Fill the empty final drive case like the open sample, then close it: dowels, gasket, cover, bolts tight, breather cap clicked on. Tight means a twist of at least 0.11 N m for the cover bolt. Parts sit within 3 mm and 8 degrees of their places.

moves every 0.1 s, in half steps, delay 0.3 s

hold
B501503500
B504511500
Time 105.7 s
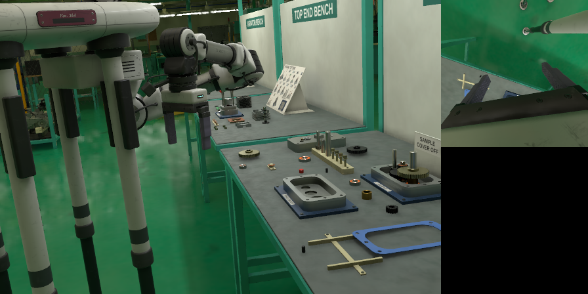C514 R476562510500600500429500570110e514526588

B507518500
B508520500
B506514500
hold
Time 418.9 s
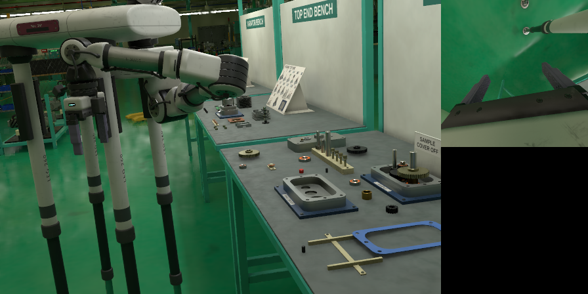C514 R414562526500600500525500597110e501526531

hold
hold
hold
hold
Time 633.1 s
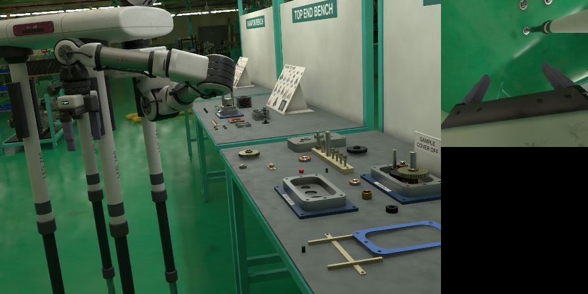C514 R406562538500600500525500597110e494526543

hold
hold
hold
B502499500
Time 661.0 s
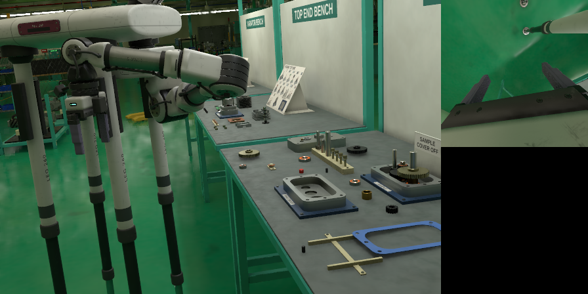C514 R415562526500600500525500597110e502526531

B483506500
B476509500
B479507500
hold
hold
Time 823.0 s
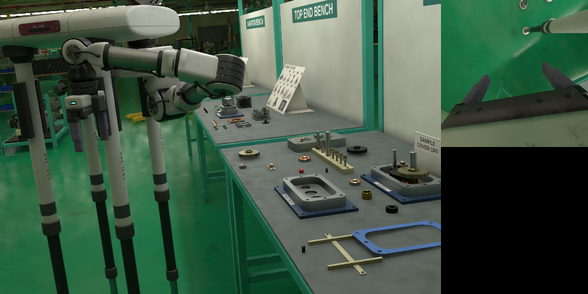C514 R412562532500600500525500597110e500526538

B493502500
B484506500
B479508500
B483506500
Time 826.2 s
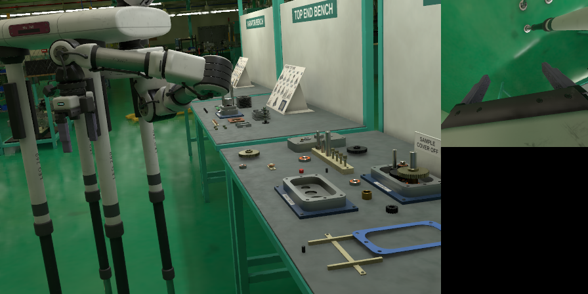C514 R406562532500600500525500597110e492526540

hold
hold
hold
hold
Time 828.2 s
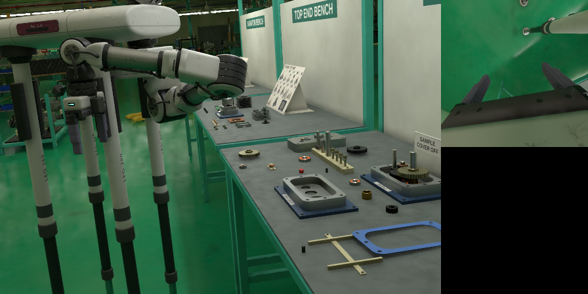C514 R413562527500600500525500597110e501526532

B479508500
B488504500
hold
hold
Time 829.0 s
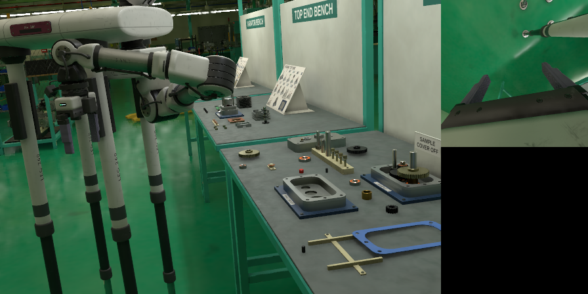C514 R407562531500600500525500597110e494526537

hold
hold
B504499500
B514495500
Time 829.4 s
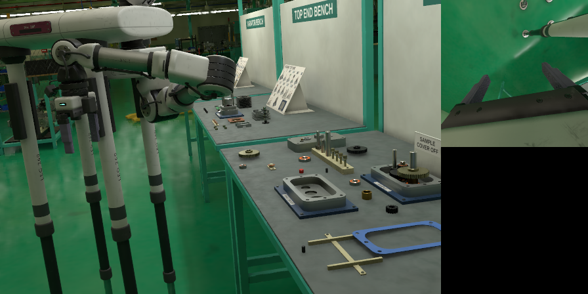C514 R407562531500600500525500597110e494526537

B523492500
B524492500
B514496500
hold
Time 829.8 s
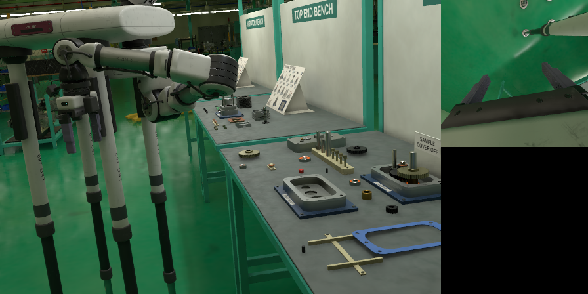C514 R410562529501600500525500597110e496526535

hold
hold
hold
hold
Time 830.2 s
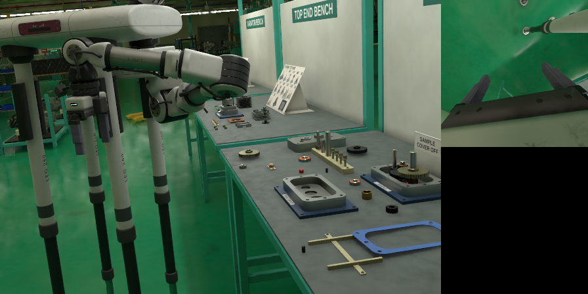C514 R415562526500600500525500597110e502526532

hold
hold
hold
B497501500
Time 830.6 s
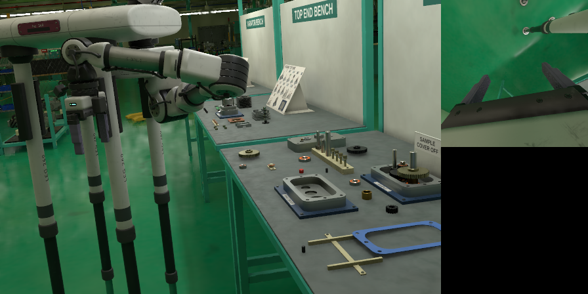C514 R414562526500600500525500597110e502526532

B488504500
B479506500
B478507500
B487504500
hold
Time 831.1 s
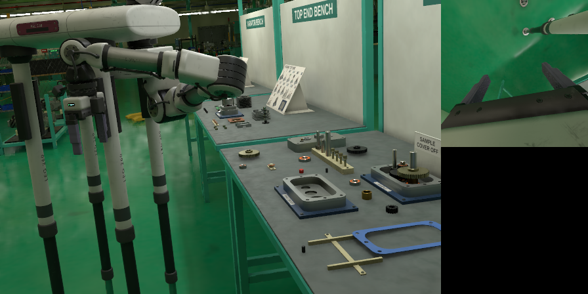C514 R411562529500600500525500597110e498526534

hold
hold
hold
hold
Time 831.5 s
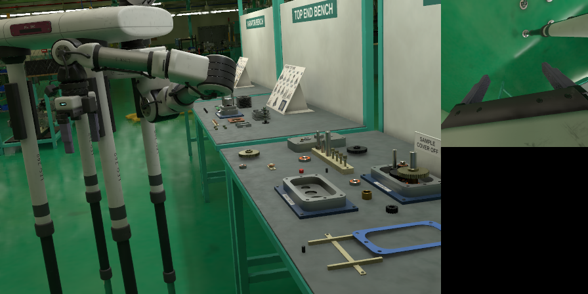C514 R408562530500600500525500597110e495526536

hold
hold
hold
B503499500
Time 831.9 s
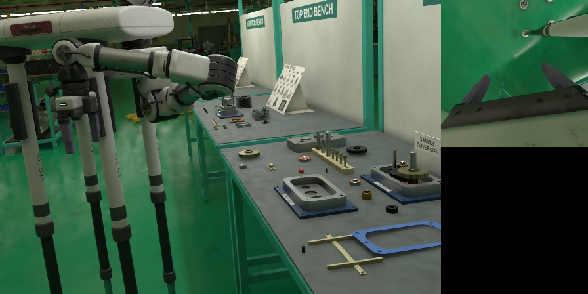C514 R408562530500600500525500597110e495526536

B512495500
B520491500
B521491500
B512495500
hold
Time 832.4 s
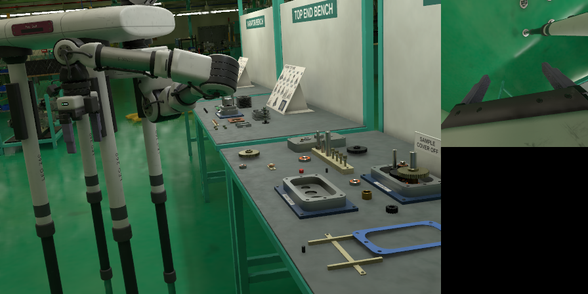C514 R410562529501600500525500597110e496526535

hold
hold
hold
hold
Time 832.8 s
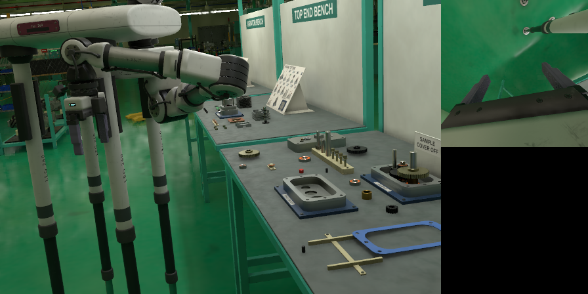C514 R414562526500600500525500597110e501526531

hold
B499500500
B492504500
B483508500
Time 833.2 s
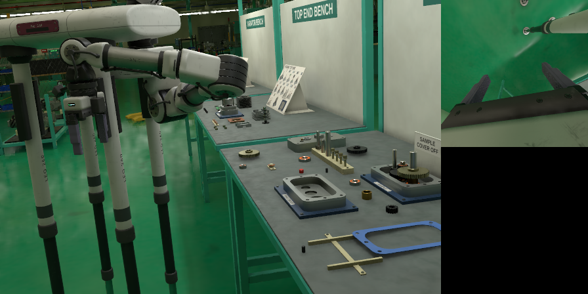C514 R414562526500600500525500597110e501526531

B477511500
B482509500
hold
hold
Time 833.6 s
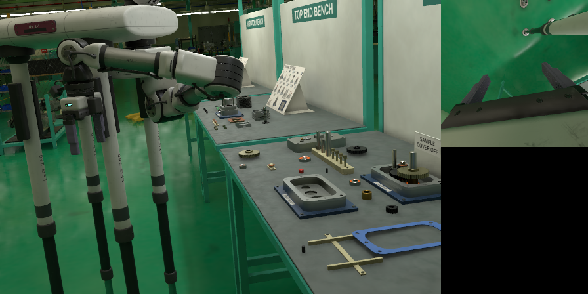C514 R409562530500600500525500597110e496526535

hold
hold
hold
hold
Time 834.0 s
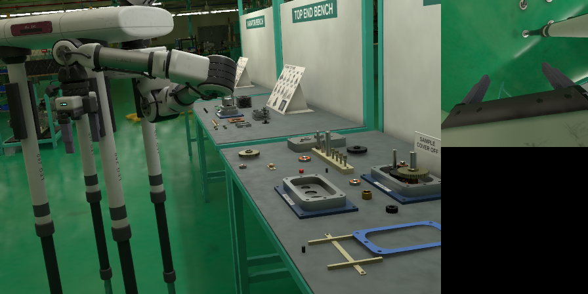C514 R407562531500600500525500597110e494526537

hold
hold
hold
B507497500
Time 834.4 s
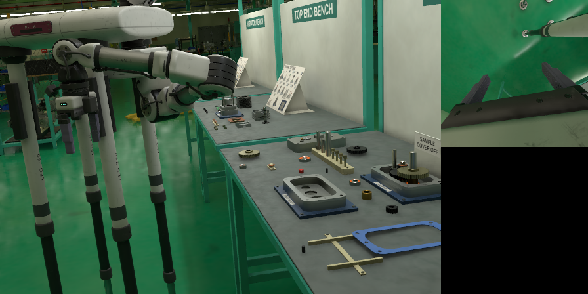C514 R407562531500600500525500597110e494526537

B516492500
B522490500
B517492500
hold
hold
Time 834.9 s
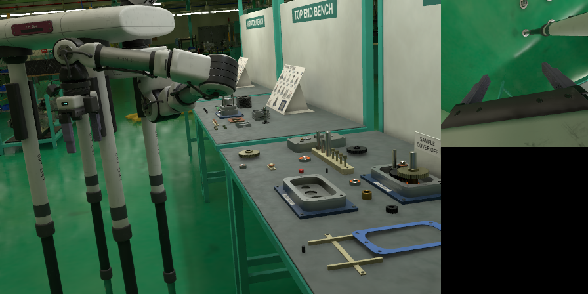C514 R409562530501600500525500597110e497526535

hold
hold
hold
hold
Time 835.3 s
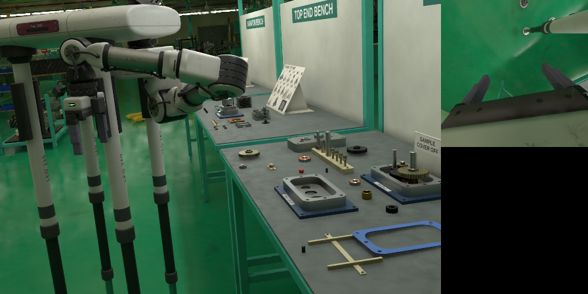C514 R413562526500600500525500597110e501526531

hold
B504499500
B513495500
B522492500
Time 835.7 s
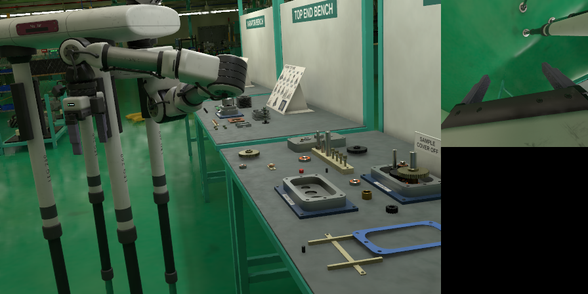C514 R413562526500600500525500597110e501526532

B523491500
hold
hold
hold
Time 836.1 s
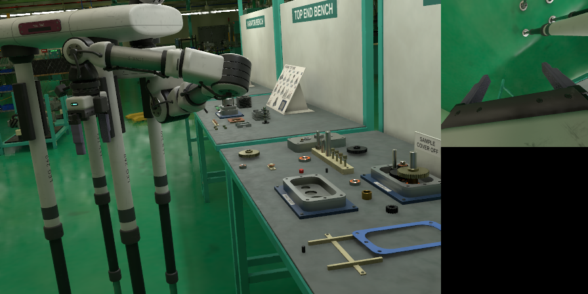C514 R419562522500600500525500597110e507526527

hold
hold
hold
hold
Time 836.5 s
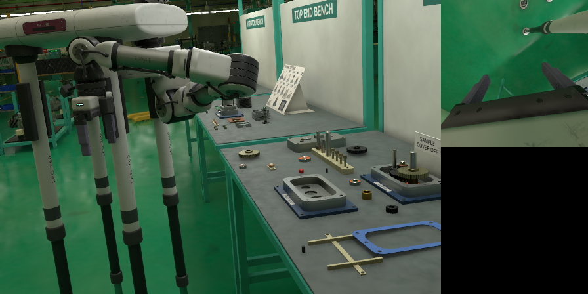C514 R420562521500600500525500597110e507526527

hold
hold
B497501500
B489505500
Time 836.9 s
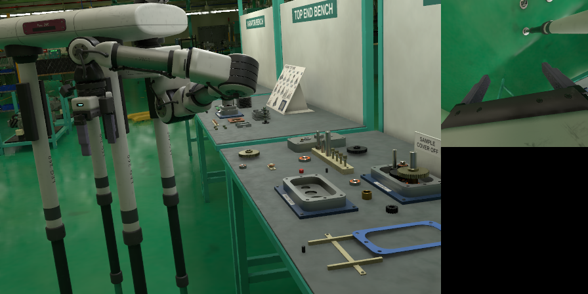C514 R420562521500600500525500597110e507526527

B481510500
B481510500
B489505500
hold
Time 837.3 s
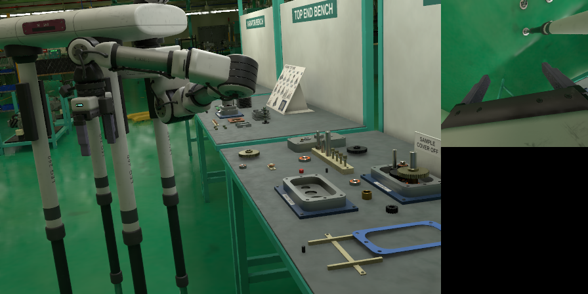C514 R419562522500600500525500597110e506526528

hold
hold
hold
hold
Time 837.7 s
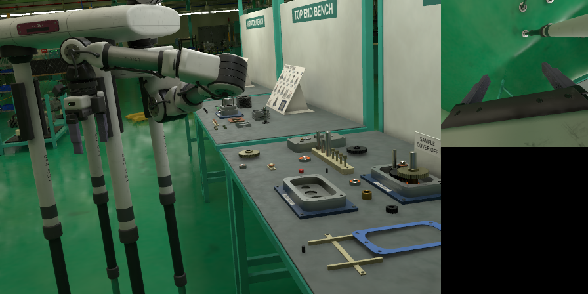C514 R414562526500600500525500597110e501526532

hold
hold
hold
B496501500
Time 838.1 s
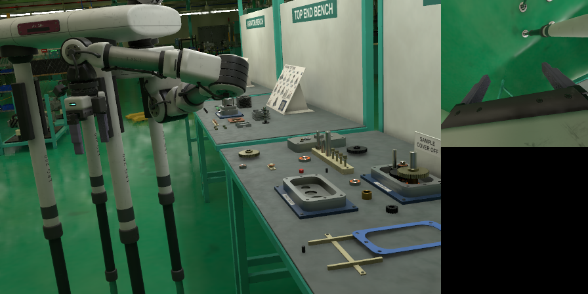C514 R414562526500600500525500597110e502526532

B487505500
B478509500
B478509500
B488505500
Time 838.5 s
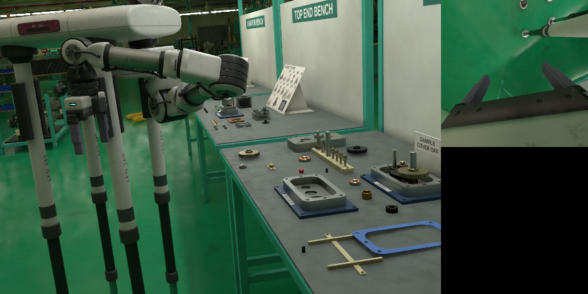C514 R414562527500600500525500597110e500526533

hold
hold
hold
hold
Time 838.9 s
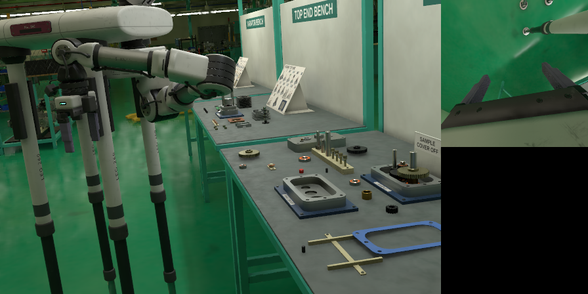C514 R407562532501600500525500597110e494526537

hold
hold
hold
hold
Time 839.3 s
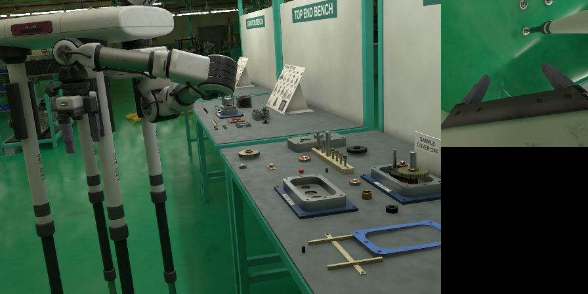C514 R407562531500600500525500597110e495526537

B504499500
B512495500
B520492500
B520493500
hold
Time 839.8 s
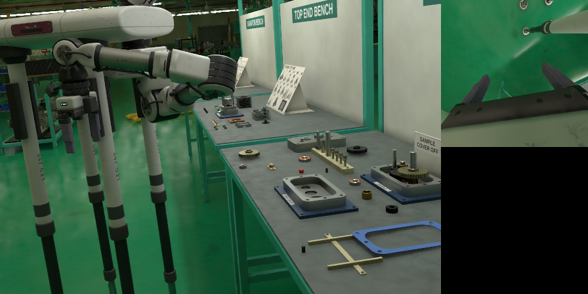C514 R408562531500600500525500597110e495526536

hold
hold
hold
hold
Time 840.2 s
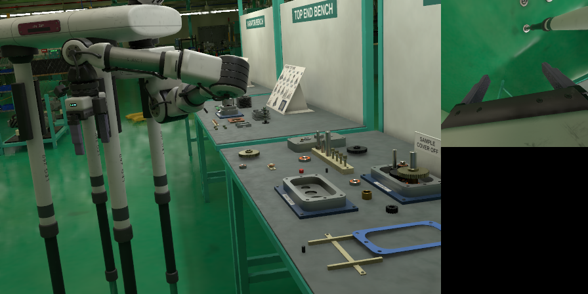C514 R415562526500600500525500597110e501526532

hold
hold
hold
hold
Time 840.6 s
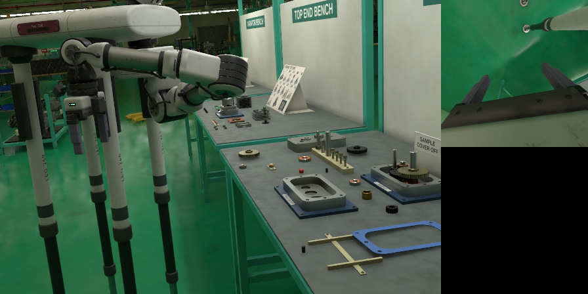C514 R414562527500600500525500597110e501526532

B499501500
B494507500
B486515500
B481521500
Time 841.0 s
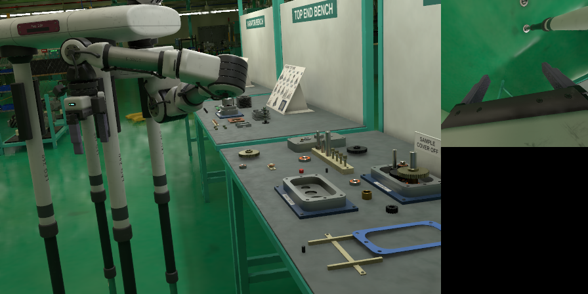C514 R414562527500600500525500597110e501526533

B482521500
B488514500
hold
hold
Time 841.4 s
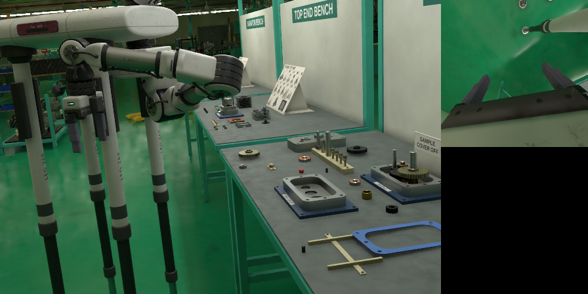C514 R409562535500600500525500597110e496526542

hold
hold
hold
hold
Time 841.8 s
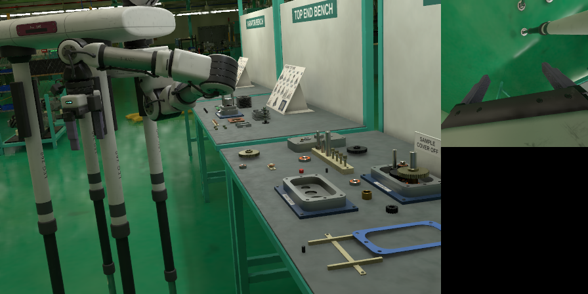C514 R408562538500600500525500597110e495526543

hold
B502497500
B509490500
B516482500
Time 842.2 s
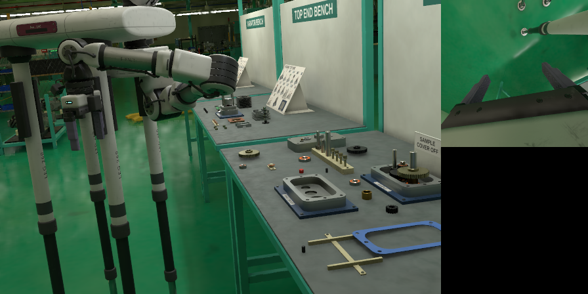C514 R408562538500600500525500597110e496526543

B520477500
B517479500
B510488500
hold
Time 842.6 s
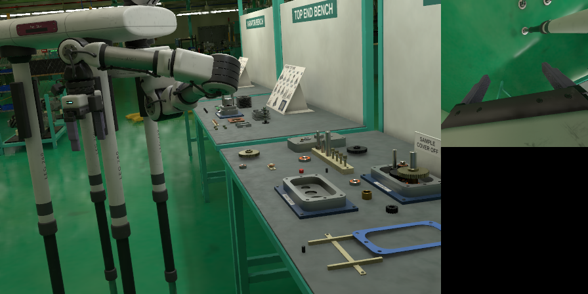C514 R411562533500600500525500597110e498526538

hold
hold
hold
hold
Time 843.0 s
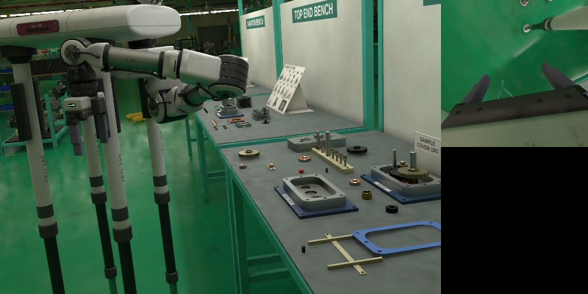C514 R414562526500600500525500597110e501526532

hold
B498501500
B491505500
B482509500
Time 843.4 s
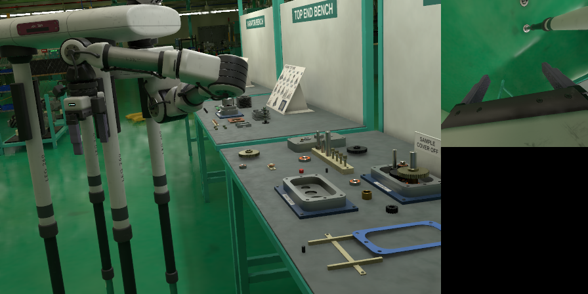C514 R414562526500600500525500597110e501526532

B478511500
B485507500
hold
hold
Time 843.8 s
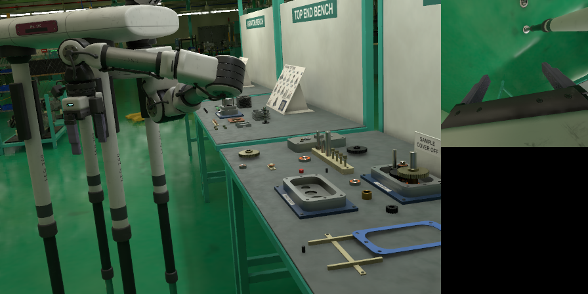C514 R411562529500600500525500597110e498526535

hold
hold
hold
hold
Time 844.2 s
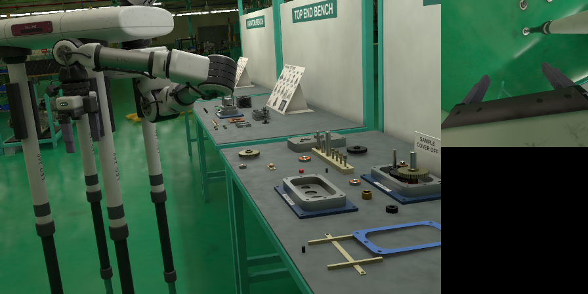C514 R408562531500600500525500597110e495526537

hold
hold
B498500500
B490502500
